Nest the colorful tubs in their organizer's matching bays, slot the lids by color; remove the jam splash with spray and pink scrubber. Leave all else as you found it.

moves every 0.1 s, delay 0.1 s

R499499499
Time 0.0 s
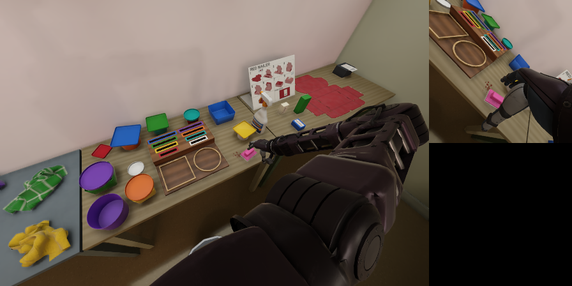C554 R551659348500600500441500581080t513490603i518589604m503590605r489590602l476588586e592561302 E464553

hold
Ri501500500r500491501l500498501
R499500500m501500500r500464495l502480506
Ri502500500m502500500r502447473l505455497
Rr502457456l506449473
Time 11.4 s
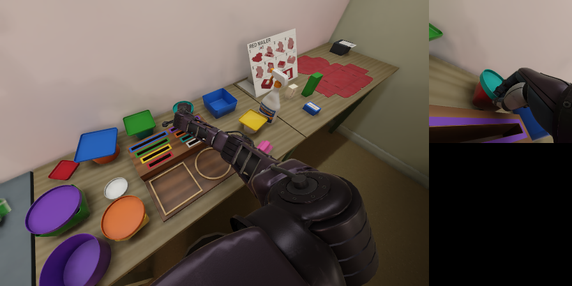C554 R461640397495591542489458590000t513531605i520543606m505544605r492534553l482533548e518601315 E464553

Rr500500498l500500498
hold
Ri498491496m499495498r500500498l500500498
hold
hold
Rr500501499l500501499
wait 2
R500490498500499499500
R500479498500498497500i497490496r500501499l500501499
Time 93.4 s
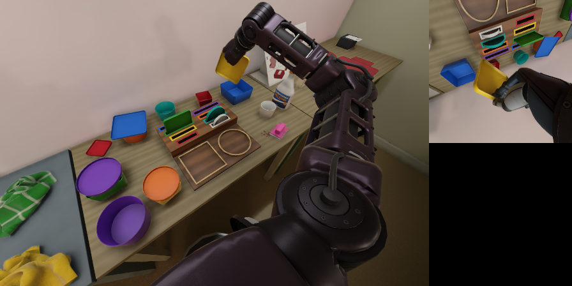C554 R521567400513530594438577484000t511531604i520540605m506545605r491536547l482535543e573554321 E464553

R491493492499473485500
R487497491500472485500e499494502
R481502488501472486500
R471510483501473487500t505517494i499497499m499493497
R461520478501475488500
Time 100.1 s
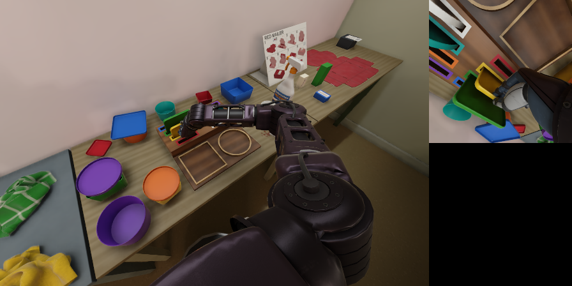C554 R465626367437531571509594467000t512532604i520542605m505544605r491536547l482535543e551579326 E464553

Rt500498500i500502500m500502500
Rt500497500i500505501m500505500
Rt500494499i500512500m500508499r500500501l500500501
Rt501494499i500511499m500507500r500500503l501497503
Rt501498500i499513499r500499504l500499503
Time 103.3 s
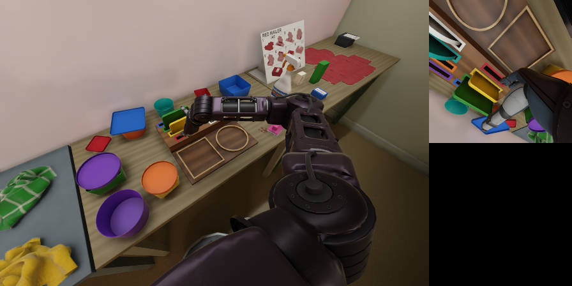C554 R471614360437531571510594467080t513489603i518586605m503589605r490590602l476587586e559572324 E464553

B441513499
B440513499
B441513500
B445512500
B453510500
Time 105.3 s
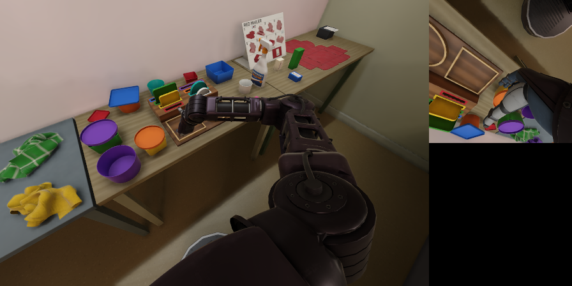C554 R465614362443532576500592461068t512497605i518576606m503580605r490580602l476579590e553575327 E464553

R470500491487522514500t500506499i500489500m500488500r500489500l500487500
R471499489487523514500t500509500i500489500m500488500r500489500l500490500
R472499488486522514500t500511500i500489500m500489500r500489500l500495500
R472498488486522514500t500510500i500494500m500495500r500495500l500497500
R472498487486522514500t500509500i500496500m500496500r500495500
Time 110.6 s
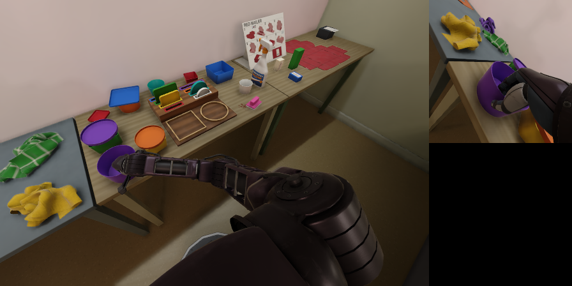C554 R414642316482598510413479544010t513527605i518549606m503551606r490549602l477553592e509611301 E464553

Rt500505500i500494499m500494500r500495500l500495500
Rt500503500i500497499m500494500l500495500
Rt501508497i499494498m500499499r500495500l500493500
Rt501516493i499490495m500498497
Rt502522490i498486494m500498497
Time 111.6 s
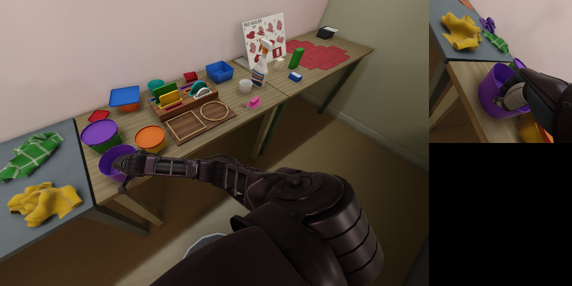C554 R414642316482598510413479544000t513533604i515545606m503542603r490539602l477541591e509611301 E464553

hold
R500493499t499520491i498485493m501499499
R501482499500499500500
R505472498501494501500
R511467497503488502500
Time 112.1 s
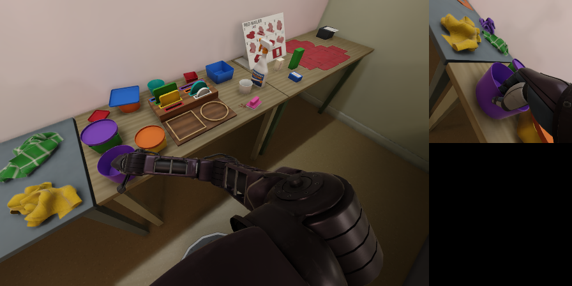C554 R414639316482598509413480544000t515533604i517544606m504541603r489539602l477541591e509610302 E464553

R519465498506481503500t498519492m500499500
R528463500507476503500
R536465510507480503500e543474533
R543471524505491502500
R547479536503503501500
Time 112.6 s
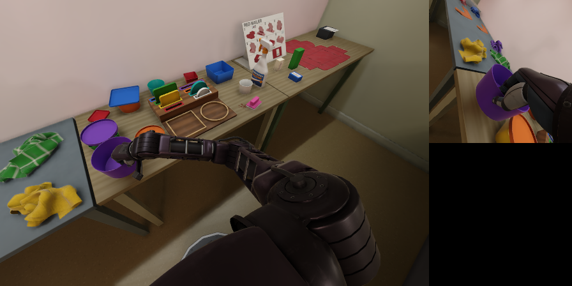C554 R424622317475596511405473515000t514533604i516545606m504541603r489539602l477541592e522602314 E464553

R547485543502511500500
R546490546501516499500
R545491547500518498500
R545491546500518498500t497519492m500498499l501499500
R545490547501518499500
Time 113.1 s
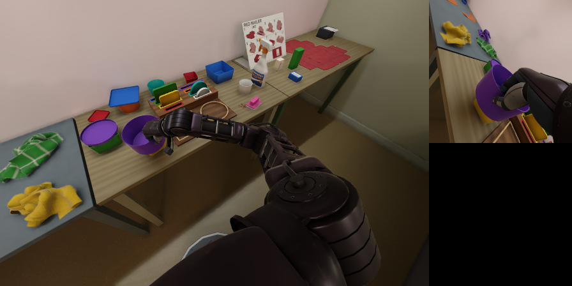C554 R447615338478596518408473530000t514533604i516545606m504541603r489539602l477541592e543595319 E464553

R545491546501518499500
R545490547501518499500
R545490547500519498500
R545491547500519498500
R544491547500518499500
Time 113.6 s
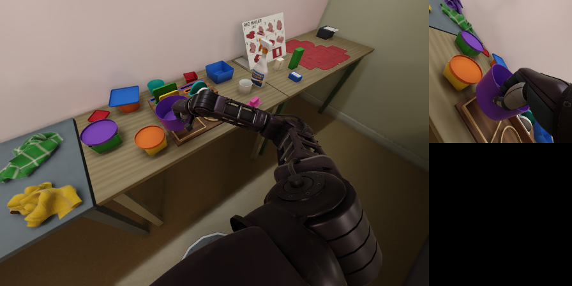C554 R470611362486596524421475556000t514533604i516545606m504541603r489539602l477541592e557587319 E464553

R545490547501518499500t496519491l501498499
R545492548500518499500e511486502
R544497548499519499500e505489503
R538511545498521501500e497499502
R529529540497523503500e488511500
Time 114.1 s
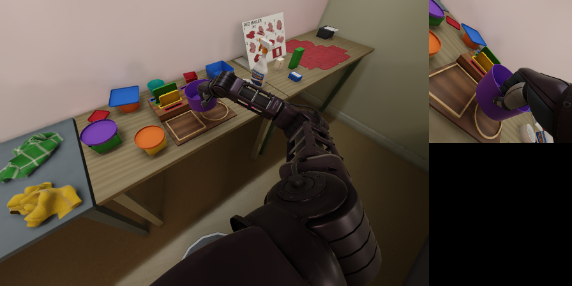C554 R492607386495597525442477578000t513533604i516545606m504541603r489539602l477541592e563581320 E464553

R516543530497521504500e482519499
R505548518497517505500
R497543507498512505500
R495532501499508504500
R495519499500505502500
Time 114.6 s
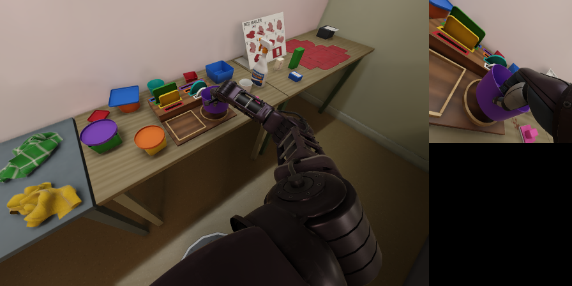C554 R500626399496598520471480593000t513533604i516545606m504541603r489539602l477541592e556588319 E464553

R497509499t495518492i500484493l500499500
hold
hold
Rt495519491i498487495l501497499
hold
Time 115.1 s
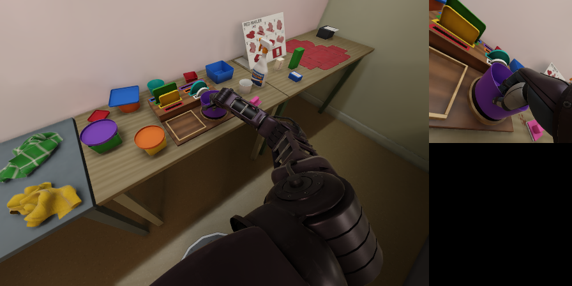C554 R499631400495598520476479595000t513532604i519544606m504541603r489540602l477541592e553591319 E464553

hold
R499498498i499485494
hold
Ri497487495
R500498499i495496498r500499500
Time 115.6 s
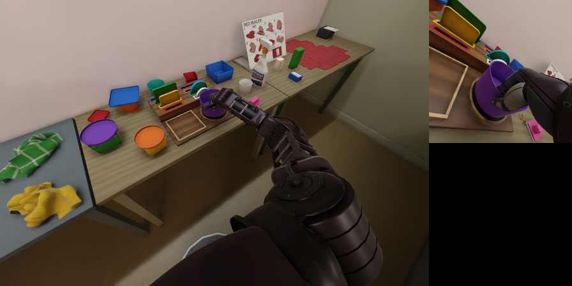C554 R499631400495598520475479595000t514530605i522542605m504540603r489540602l477541592e553591319 E464553

Ri496495498
Ri499489496l502498499
Ri499488495r501498499
R499501499500500500500
R499504499i498490496
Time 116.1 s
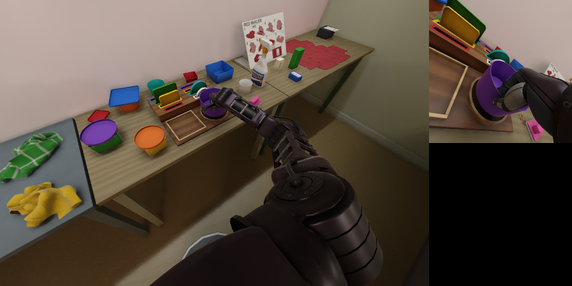C554 R499631400495598520475479595000t512531604i519543606m504541603r489540603l477541592e553591319 E464553

R499505500499500499500i499488495m500498499
R500505500
R500505500
R500505499500500500500i496491496r500499500
R500505499
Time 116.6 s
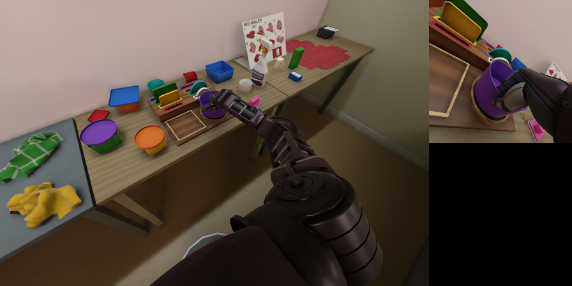C554 R499634400496598519475481595000t513530604i521543606m504540603r490539602l477541592e552592319 E464553

R500505499
R499505499t497519492i498487495r500498499
R499505499
R500505499
R500505499i499486494r501498499l502497499
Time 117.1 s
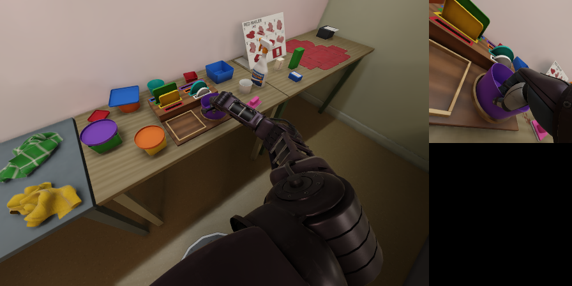C554 R499637400496598518475481595000t512532604i517545606m504541603r489539603l477540592e551593318 E464553

R500504499
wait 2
R500500499
hold
Rt497516494i500488495r500499500l501499499
Rt499506498i500496498m500499499r500499500l501500500
Rt500499500i500501500m500501500r500501500l500501500
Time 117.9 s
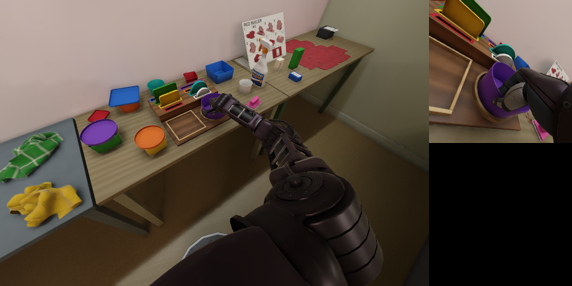C554 R499639400496598518475481595000t512532604i516544606m504541603r490539602l477539592e550593318 E464553

Rt500497500i500503500m500503500r500503500l500502500
Rt500495500i500505500m500505500r500505500l500504500
Rt500489500i500514500m500513501r500517500l500518500
Rt500491500i501511500m500512502r500515500l500516500
Rt500496500i502507500m500509502
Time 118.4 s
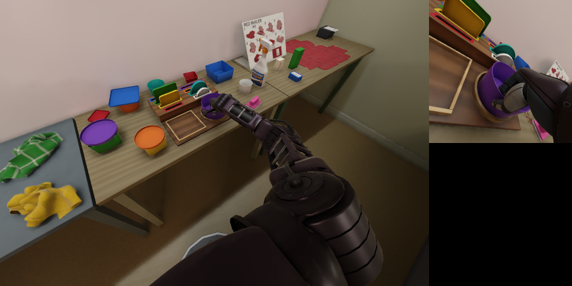C554 R499639400496598518475481595010t512525604i515550606m504547603r489546603l476546592e550593318 E464553

R499499499499500500500i502501500l501505500
hold
R500498499t500501500
R500491498m500501500
R500483497
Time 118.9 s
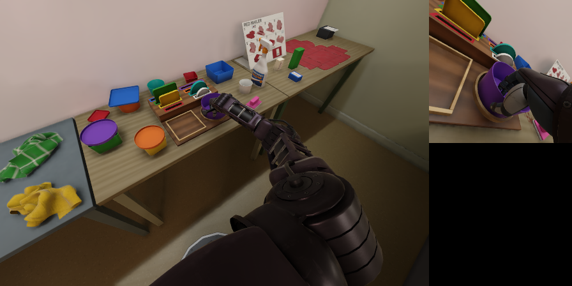C554 R499639400496598517475482595022t512521604i518557606m504556605r490556603l477559592e550593318 E464553

R500476497
R500473498
R500470498
R500469499
R499479498
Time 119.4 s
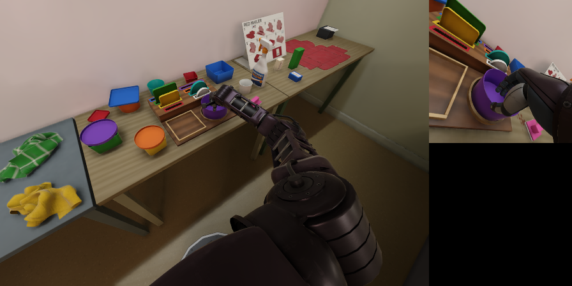C554 R499628400496598518475482595022t512522604i518557606m504557605r490556603l477559592e553590320 E464553

R499490499
hold
hold
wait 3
Rt500497501i500504501m500501501r500500499
Rt500488502i501514502m500509502r500492495l501497499
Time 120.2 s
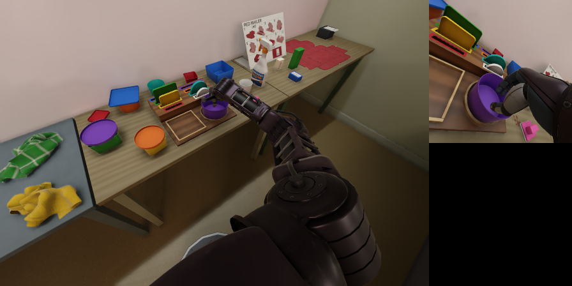C554 R499623400496598517475482595022t512522604i518557606m504557605r490556603l477559592e553588320 E464553

Rt500477501i502525500m500521502r501480481l504483491
Rt500473498i502525498m501527500r502477464l506475477
Rt500479497i501518497m502523498r501487464l504479464
Rr500499476l502492469
Rr500501491
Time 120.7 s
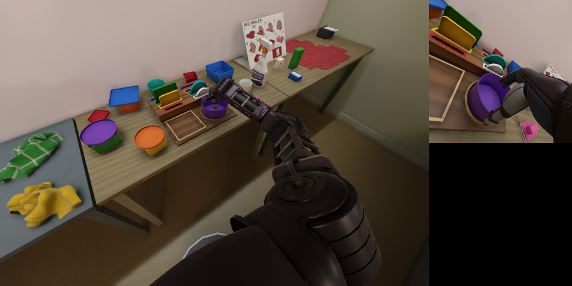C554 R499623400496598517475482595078t512494605i520586605m505584607r491532568l482533569e553588320 E464553

Rr500500498l500501494
R499499498501500499500t500504501i500496501m500496500r501500497l500500498
R497499496501496496500t500516501i500488500m500488500
R493499493501492493500
R488499489501486489500t500511500i501493499m500489500
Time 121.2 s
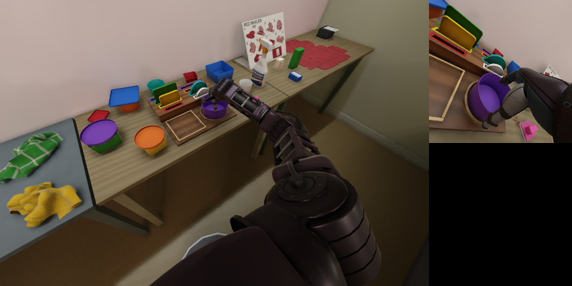C554 R499623399497598518473482595074t512495605i519582607m506584605r492534557l482533551e553588320 E464553

R484499486502482485500t500511500i501491500m500488500
R482499484503479482500t500513500i500488500m500488500
R481499482503478481500t500512500i500489500m500488500
R482499482503477481500t500504500i500495500m500495500
R482500482503476482500t500503500i500495500m500495500
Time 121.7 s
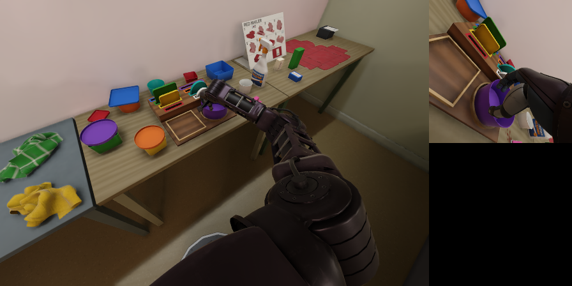C554 R492623393516596524443489581036t512516605i520564606m506565606r492534556l482533550e551586322 E464553

R482500482503476482500t501504499i500496499m500497499r500500499l500500499
R482500481503476482500t500502500i500497500m500497500
R481500481504476482500t501506499i500496499m500496499
R482500481504476482500t500499500i500500501m500499500e493493505
R482500482504476483500i500501500l500500501
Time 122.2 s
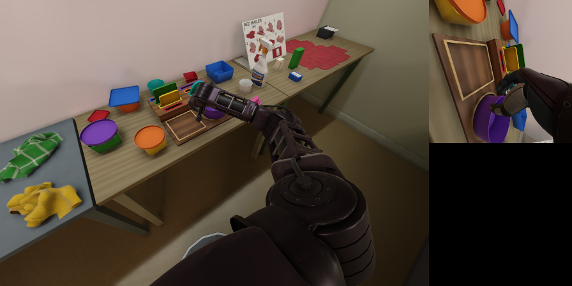C554 R484623385532586539415508551026t513520604i520559605m506559605r492534555l482533550e548584324 E464553

R483500482504476483500
R483501481505475484500m500501500
R484500481505475484500
R484500482505475484500
R484500482505475484500
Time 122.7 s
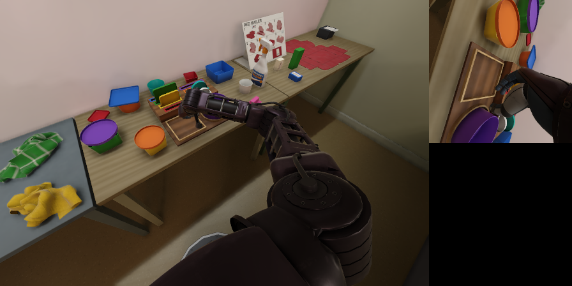C554 R476623377534572560406532515028t513519604i520560605m506559605r492534555l482533550e544582326 E464553

R483501481505475484500
R484500482505475485500
R485500482506475485500
R485500482506475485500
R485501482506474485500
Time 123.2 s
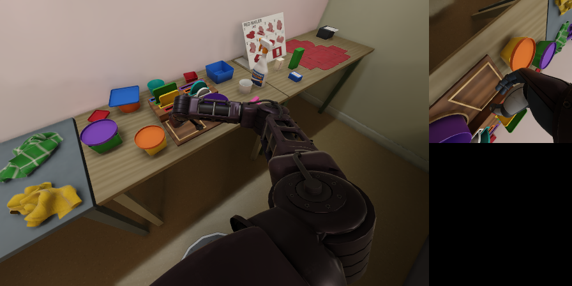C554 R468623370521558579420556480028t513519604i520560605m506560605r492534555l482533550e540580327 E464553

R485500482506474486500
R486500482506474486500
R485499483506474487500
R485500483506474487500
R485500484506474487500
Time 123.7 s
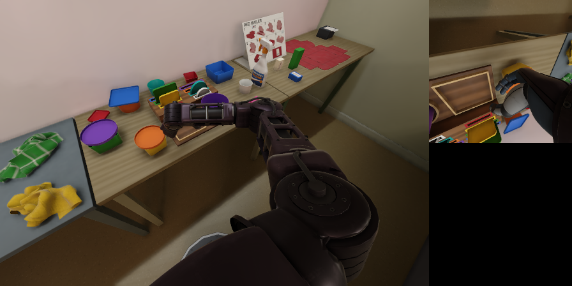C554 R460623361496547588450576458028t513519604i520560605m506560605r492534555l482533550e536578329 E464553

R486500484507474487500
R486499484507473487500
R486499484506473488500
R486499484506473488500
R485500484506473488500
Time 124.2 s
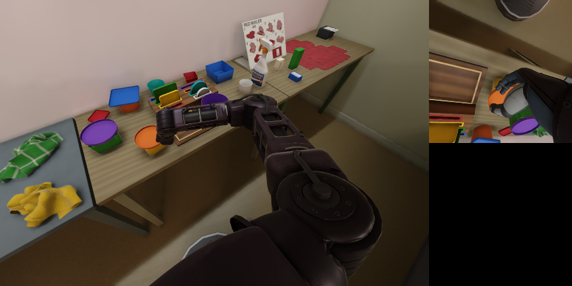C554 R452622354466541585489588453028t513519604i520560605m506560605r492534555l482533550e532575330 E464553

R485499485507473489500e489489503
R487499486506476490500
R489499488505480492500
R491499491504484494500
R494499494503489495500
